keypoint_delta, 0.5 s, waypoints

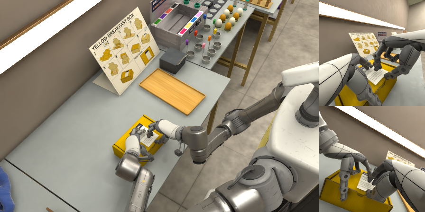R -23 1061 664, -43 89 13, -66 -41 63, 20, tips 15 32 134, 25 68 136, 6 68 135, -11 43 71. L -56 1085 650, 42 81 41, 37 26 -89, 99, tips 9 5 134, 25 -109 136, 7 -112 135, -11 -43 71. Base. Camera 1969, 0 78 62, 100 0 0

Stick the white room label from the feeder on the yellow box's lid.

R487495510517505497520514491t500501500i500501501m500500500r500500500 L498498501499492508508510479t500501500i500500500m493518501r500500500 B500500500
